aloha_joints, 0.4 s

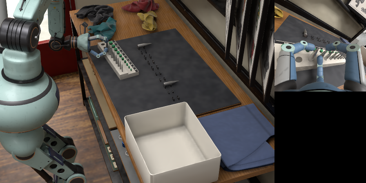R joints -60 68 111 80 -92 92, 381 264 92, 94 -34 -8, -34 -94 0, 34, tips 0 -24 133, 21 12 133, -24 13 133. Torso joints 281. Base. Camera -42 -1422 1151, 25 74 -62, 94 -34 -3
[-1.045, 1.189, 1.941, 1.391, -1.613, 1.605, 0.24, 0.000, -0.024, 0.133, 0.021, 0.012, 0.133, -0.024, 0.013, 0.133, 0.281, 0.000, 0.000, 0.000]

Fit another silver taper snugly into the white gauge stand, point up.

[-1.076, 1.097, 2.053, 1.395, -1.563, 1.613, 0.23, 0.000, -0.024, 0.133, 0.021, 0.012, 0.133, -0.022, 0.012, 0.133, 0.282, 0.000, 0.000, 0.000]
